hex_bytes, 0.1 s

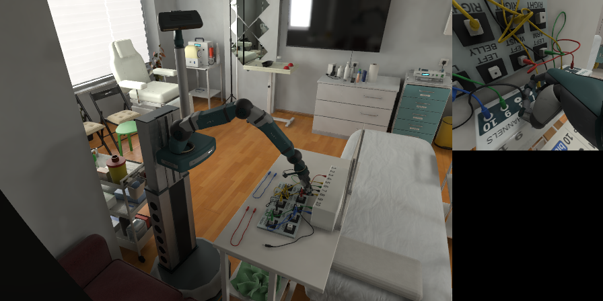R 421 963 1203, 36 66 -66, 33 57 75, 0, tips 18 35 106, 24 55 108, 6 45 63. Base. Camera 1915, -1 49 87, 100 3 0

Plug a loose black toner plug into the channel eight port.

84585887E8047FE7EEFFC7F77ED803800800800800800800800800800
